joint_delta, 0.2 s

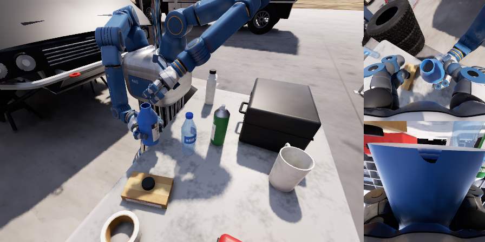R joints -31 102 -16 76 -48 -80 -81, 432 284 868, 17 98 0, -98 17 0, 55, tips 0 -41 115, 15 35 117, -15 37 117. L joints 100 48 69 134 -9 5 -12, 407 281 1028, 67 -50 -55, -70 -66 -27, 65, tips 0 45 116, 15 -43 117, -15 -43 117. Torso joints 266. Camera 798 644 1302, -68 -41 -61, -51 86 0

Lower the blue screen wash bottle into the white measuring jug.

R499498500503500501500485t500519494i500481494m500480494 L495503494500499496500498t500497500i500503500m500503500
